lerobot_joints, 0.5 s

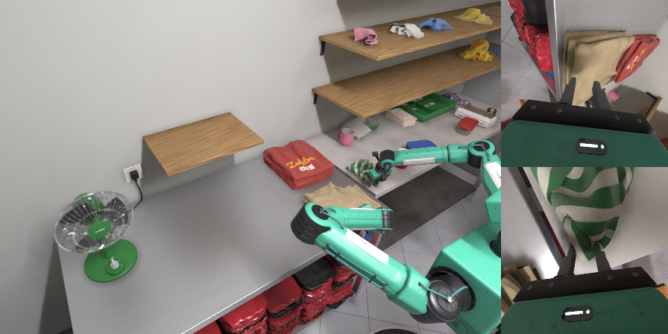R joints 104 36 -121 83 -90 64 -125, 720 -274 866, 23 -10 -97, -14 -99 7, 36. L joints 117 35 -118 137 -132 63 24, 506 75 972, 66 -24 -72, 74 4 67, 33. Torso joints 563. Base. Camera -94 935 1974, 69 -38 -61, -48 -88 1
{"right_j1.pos": 104.3, "right_j2.pos": 35.8, "right_j3.pos": -121.4, "right_j4.pos": 83.4, "right_j5.pos": -89.7, "right_j6.pos": 63.7, "right_j7.pos": -124.7, "right_grip.pos": 33, "left_j1.pos": 117.1, "left_j2.pos": 34.9, "left_j3.pos": -118.1, "left_j4.pos": 136.9, "left_j5.pos": -132.1, "left_j6.pos": 63.1, "left_j7.pos": 24.2, "left_grip.pos": 30, "t1.pos": 563.4, "forward.pos": 0.0, "left.pos": 0.0, "turn_left.pos": 0.0}

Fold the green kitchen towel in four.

{"right_j1.pos": 104.1, "right_j2.pos": 35.7, "right_j3.pos": -121.5, "right_j4.pos": 83.1, "right_j5.pos": -89.7, "right_j6.pos": 63.9, "right_j7.pos": -125.0, "right_grip.pos": 29, "left_j1.pos": 117.2, "left_j2.pos": 34.9, "left_j3.pos": -118.1, "left_j4.pos": 136.9, "left_j5.pos": -132.0, "left_j6.pos": 63.1, "left_j7.pos": 24.2, "left_grip.pos": 30, "t1.pos": 563.3, "forward.pos": -0.1, "left.pos": -0.1, "turn_left.pos": 0.0}
